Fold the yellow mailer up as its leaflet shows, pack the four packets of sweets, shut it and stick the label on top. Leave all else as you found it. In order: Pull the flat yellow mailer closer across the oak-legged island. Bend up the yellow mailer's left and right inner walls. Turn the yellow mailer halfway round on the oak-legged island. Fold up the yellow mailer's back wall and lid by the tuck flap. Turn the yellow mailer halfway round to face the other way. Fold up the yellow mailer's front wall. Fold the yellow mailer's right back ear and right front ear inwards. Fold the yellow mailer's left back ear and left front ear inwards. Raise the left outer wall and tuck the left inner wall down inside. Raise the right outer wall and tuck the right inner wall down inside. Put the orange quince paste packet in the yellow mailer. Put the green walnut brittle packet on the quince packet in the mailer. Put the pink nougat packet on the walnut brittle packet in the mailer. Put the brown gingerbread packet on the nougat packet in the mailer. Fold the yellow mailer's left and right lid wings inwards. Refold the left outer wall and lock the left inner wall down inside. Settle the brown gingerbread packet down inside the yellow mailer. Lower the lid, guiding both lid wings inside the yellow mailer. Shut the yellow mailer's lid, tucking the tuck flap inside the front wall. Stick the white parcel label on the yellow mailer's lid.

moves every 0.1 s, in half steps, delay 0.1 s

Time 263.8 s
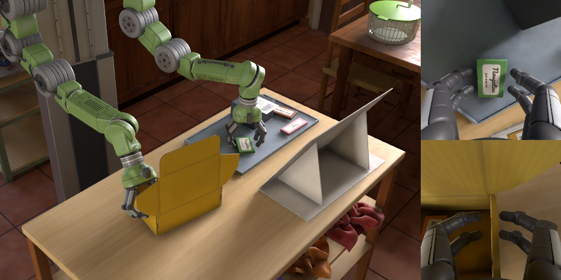C536 R465756513535580450418500442027t519478631i518521631m482522631r482478630e385696596 L535762608500600500599500512066t519541646i518459647m482459647r482541646e471705652

R486466520508500506500t500499500m500501500r500499500 Lt500488500i500512500m500512500r500488500
R486466517508500506500 Lt500488500i500512500m500512500r500488500
R485466518508500506500 Lt500498500i500503500m500503500r500497500
R483466520510500507500 Lt500496498i500509498m500508498r500492498
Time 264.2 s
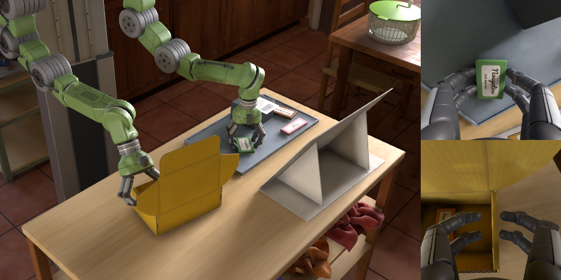C536 R462749518532583455418500442030t519477631i518523631m482523631r482477630e384693597 L535762608500600500599500512051t519533647i518466647m482466647r482533647e472705652

R485464521510500507500 Lt500492497i500515496m500515496r500487496
R486466520510500507500 Lt500490497i500516496m500515496r500485496
R486468520508500506500 Lt500490498i500514497m500514497
R489480512507502505500
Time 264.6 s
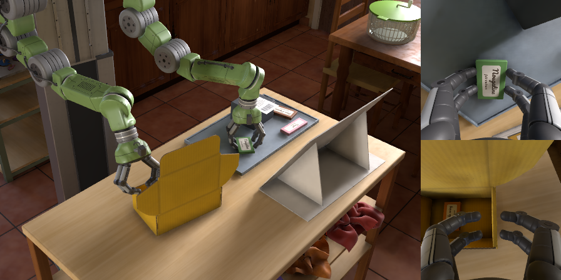C536 R459741522528587461418500442030t519477631i518523631m482523631r482477630e383689598 L535762608500600500599500512050t519533646i518467646m482467646r482533646e472705652

hold
hold
hold
hold
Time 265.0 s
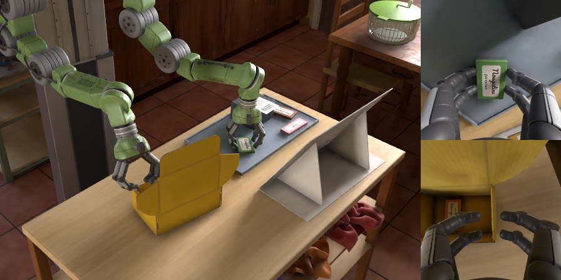C536 R459741522527588462418500443030t519477631i518523631m482523631r482477630e383688598 L535762608500600500599500512050t519533646i518467646m482467646r482533646e472705652

hold
R464464482499496502500t500495500i500505500m500505500r500495500 L497476500
R435432464498492503500 L497454500
R438436466494474508500 L496444502
R457462477491454516500 L496446502
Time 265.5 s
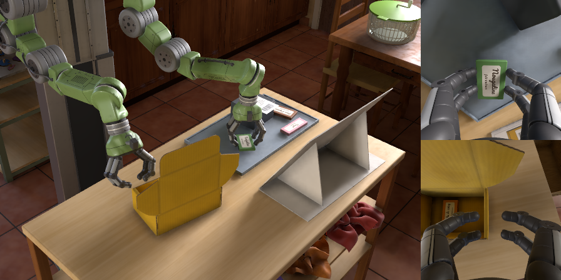C536 R449731517528588462424497435039t519473631i518527631m482527631r482473631e380686597 L535755608500600500599500512050t519533646i518467646m482467646r482533646e472702652

R476482486488446521500 L498448499
R488490489487444522500 L497450493500498500500
R492494494487442522500 L493452485500496500500
R492492494488442521500 L488456479500494500500
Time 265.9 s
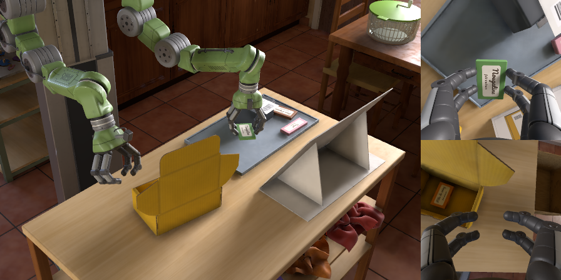C536 R446728515529590466458480411040t519472631i518528631m482528631r482472631e380686595 L534744606501600500599499514050t519533646i518467646m482467646r482533646e472698651

R491494496488444521500 L482466470500490500500
R491494496487444522500 L478476462500488503500
R492494494487442522500 L477484457499488502500
R493494493489442522500 L478490455500488500500
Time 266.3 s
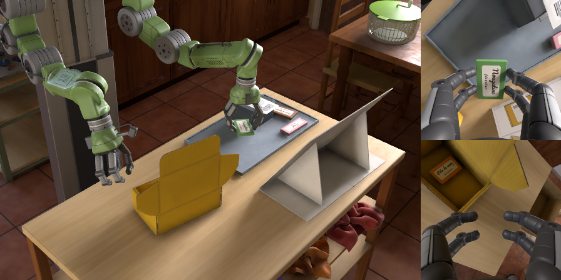C536 R445727514528591470503468405040t519472631i518528631m482528631r482472631e381686593 L530739598500600500598500521050t519533646i518467646m482467646r482533646e473693648

R492496494489444522500 L476496454500488500500
R491494496488444521500 L476494454500488500500
R492494497487442518500 L475494456500486500500
R492494497487442518500 L475494456498486499500
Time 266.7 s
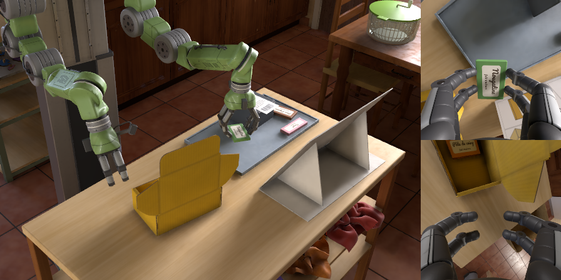C536 R443727512526593473541464416040t519472631i518528631m482528631r482472631e383686590 L526738590500600501596499529050t519533646i518467646m482467646r482533646e473691643

R492494494489442516500 L475494456497488500500
R492494494490440515500 L477494457499488502500
R492494494490440515500 L475494456500488500500
R492494494490442515500 L475494456500488500500
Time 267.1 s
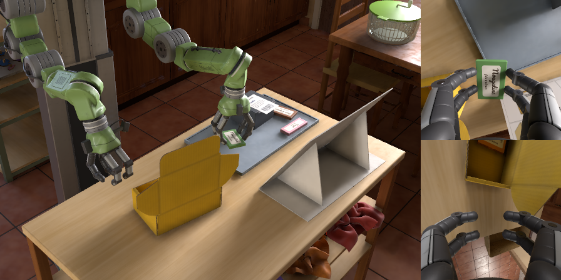C536 R442726511526594477577465446040t519472631i518528631m482528631r482472631e383686587 L521737580500600501592500539050t519533646i518467646m482467646r482533646e472689638

R492494494490440515500 L472494456498490499500
R491496496490440515500 L471494458498492499500
R492494497489440512500 L469496461499492502500
R492494497489440512500 L469496461499494502500
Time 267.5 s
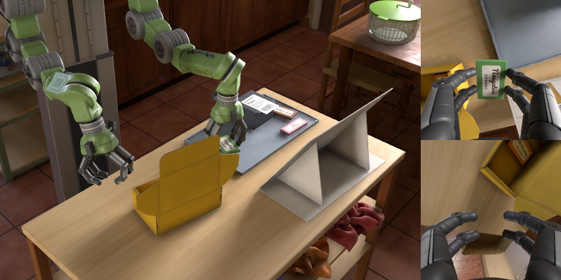C536 R440725510525595481596473493040t519472631i518528631m482528631r482472631e384686585 L514737569500600501589500546050t519533646i518467646m482467646r482533646e472686632

R493494495490440515500 L468496463498496499500
R493494495490442515500 L468496463498496499500
R493494495490442515500 L466496461500494500500
R492494494489440512500 L466496461
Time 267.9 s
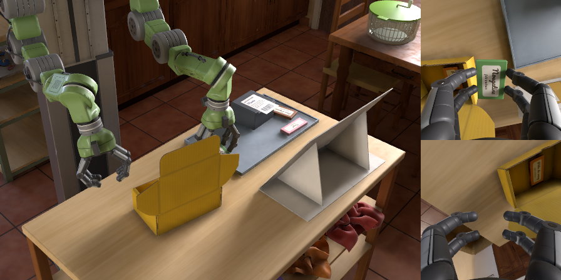C536 R439724508523596484591484538040t519472631i518528631m482528631r482472631e386686581 L507736560500600501587499549050t519533646i518467646m482467646r482533646e470684627

R492494497490440510500 L466496461499496502500
R492494497490440510500 L466498464499496502500
R492494497490440508500 L466496461498496499500
R491494496491440506500 L468496463498496499500
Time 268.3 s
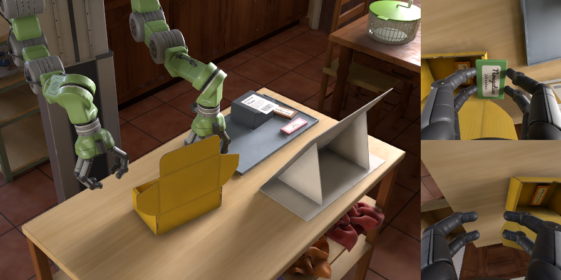C536 R437723507522597488566494575040t519472631i518528631m482528631r482472631e386686579 L500736551500600501585499552050t519533646i518467646m482467646r482533646e469682621

R491494496491438506500 L466496461498496499500
R493494495491438506500 L465498463500496500500
R493496495493438507500 L466498464499496502500
R493494495491440506500 L468498463499496502500
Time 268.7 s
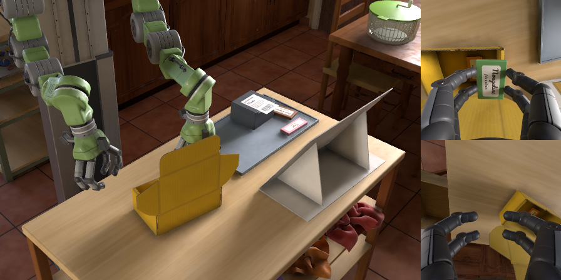C536 R436722506523597491531501595040t519472631i518528631m482528631r482472631e387686575 L494736544500600501584499554050t519533646i518467646m482467646r482533646e467679615

R495494497491440506500 L469500464498496499500
R494494498491440506500 L468506465498496499500
R492492497491438506500 L473520472497496500500
R492492497491438506500 L481532479
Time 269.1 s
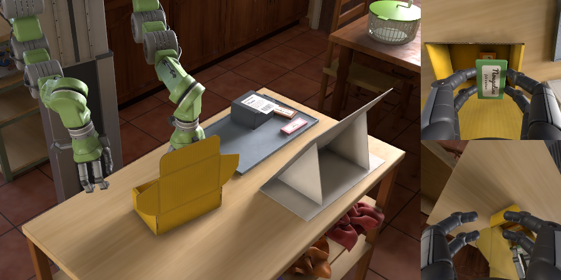C536 R435722505521598496486508599040t519472631i518528631m482528631r482472631e387685572 L487737536500600501582499557050t519533646i518467646m482467646r482533646e465677609

R493494495490438508500 L490542490500498500500
R495494497491444506500 L497546500
R497496500495466504500 L499548504
L499548504
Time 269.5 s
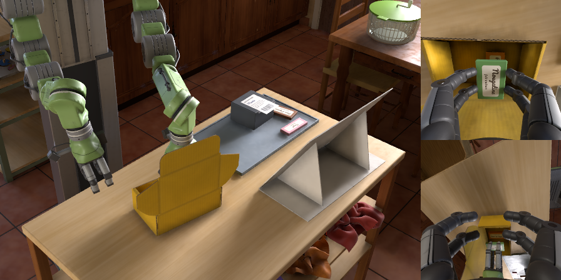C536 R433721503518598498445512583040t519472631i518528631m482528631r482472631e388685570 L485748533500600501582499558050t519533646i518467646m482467646r482533646e464680607

L499548504
R499498504500500500500 L499544504
L500536503
L500528503
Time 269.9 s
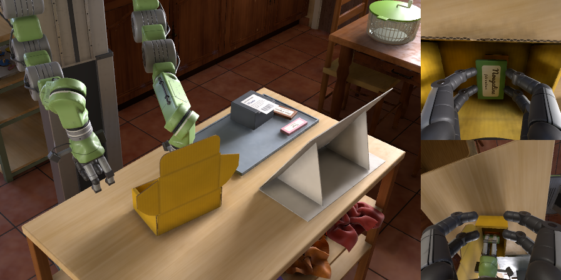C536 R433721504518598498444512582040t519472631i518528631m482528631r482472631e388685570 L485757533500600501582499558050t519533646i518467646m482467646r482533646e465683607

L500516503
R500498503e509532484 Le500510503
hold
hold
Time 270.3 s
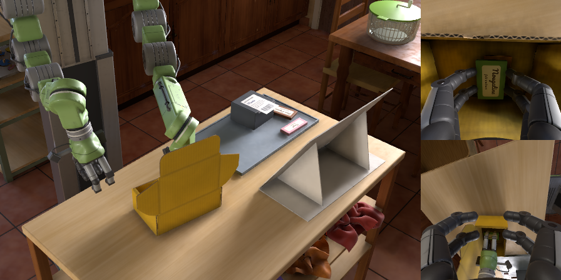C536 R433721503518598498444512582040t519472631i518528631m482528631r482472631e389689568 L485760533500600501582499558050t519533646i518467646m482467646r482533646e465685607

hold
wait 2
L501498506
R501498506
hold
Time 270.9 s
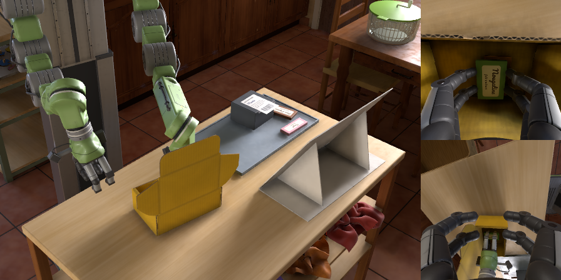C536 R433721503518598498444512582040t519472631i518528631m482528631r482472631e389689568 L486760534500600501582499558050t519533646i518467646m482467646r482533646e465685607

hold
hold
Lt500495500i500507499m500507499r500493499
Lt500501500i500501500m500501500r500499500
Li500499500m500499500r500501500
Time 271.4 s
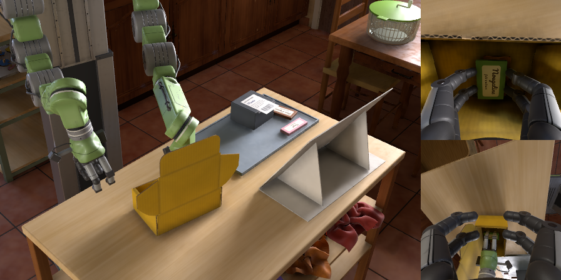C536 R433721504518598498444512582040t519472631i518528631m482528631r482472631e389689568 L486760534500600501582499558051t519534646i518467647m482467646r482534646e465685607

Lt500501500i500498500m500498500r500501500
Lt500502500i500498500m500498500r500502500
Lt500503500i500497500m500497500r500503500
Lt500504500i500495500m500495500r500504500
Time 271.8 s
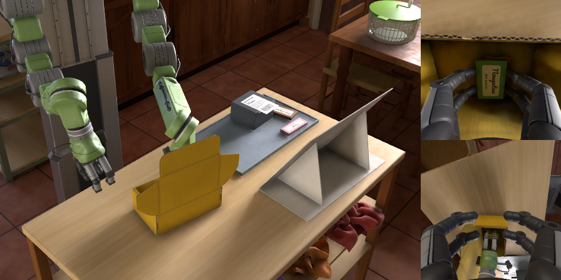C536 R433721504518598498444512582040t519472631i518528631m482528631r482472631e389689568 L486760533500600501582499558056t519536646i518465647m482465646r482536646e465685607

hold
Lt500502500
hold
L499470504t500502500i500498500m500498500r500502500
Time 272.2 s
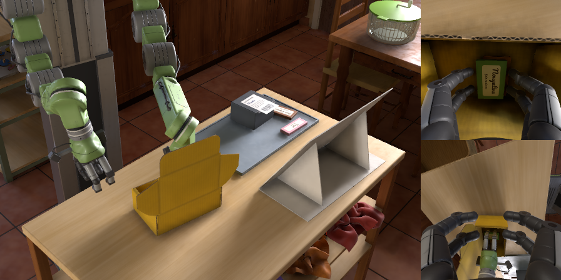C536 R433721504518598498444512582040t519472631i518528631m482528631r482472631e389689568 L486760533500600501582499558063t519539646i518461646m482461646r482539646e465685607

L499420504
L504386512t500505500i500495500m500495500r500506500
L510384524t500510500i500490500m500490500r500511500
L533412547502498501500t500515500i500485500m500485500r500515500e513482526
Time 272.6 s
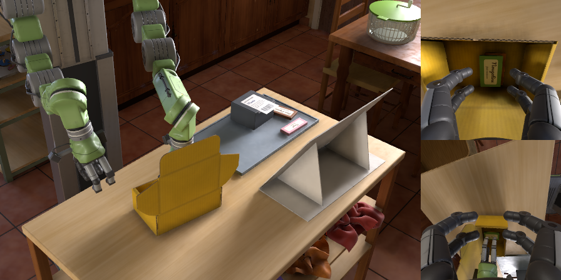C536 R433721504518598498444512582040t519472631i518528631m482528631r482472631e389689568 L487740535501600500582500558073t519545646i518456647m482456647r482545647e464679610

L563456574502496501500t500517500i500483500m500482500r500517500
L583488590502494501500t500518500i500482500m500482500r500518500
L589500596502494501500t500513501i500484500m500484500r500516500
L589502596502494501500t500508501
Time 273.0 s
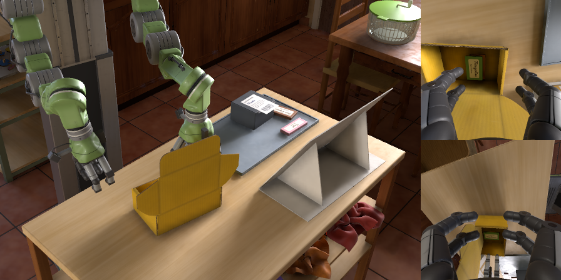C536 R434721504518598498444512582040t519472631i518528631m482528631r482472631e389689568 L502735552500600499579500561117t519567647i518434647m482434647r482566647e469682622

L587502595503494500500t500506500
L587500595
L584500596501496498500t500501499
R499498502 L584500596500494500500
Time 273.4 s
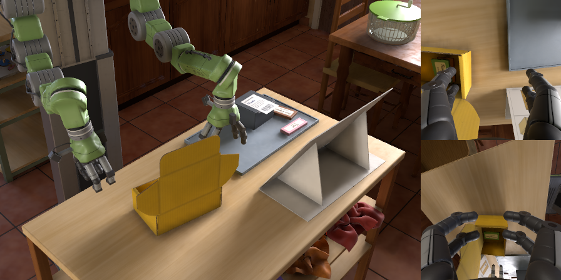C536 R434721504518598498444512582040t519472631i518528631m482528631r482472631e389689568 L521735572500600500577500564126t519572647i518429647m482429647r482571647e474685634

L584500596502494501500
L584500596503496500500
L585498594501496498500
L584498593501496498500
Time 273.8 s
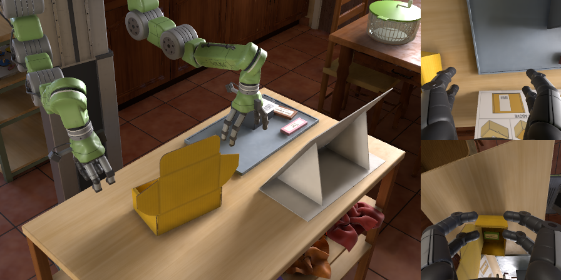C536 R434721504518598498444512582040t519472631i518528631m482528631r482472631e389689568 L537735590500600500575501566126t519571646i518429647m482429647r482571647e481686642

L583498595501494498500
L583498595501494498500
L584498593501496498500
L583498595501496498500
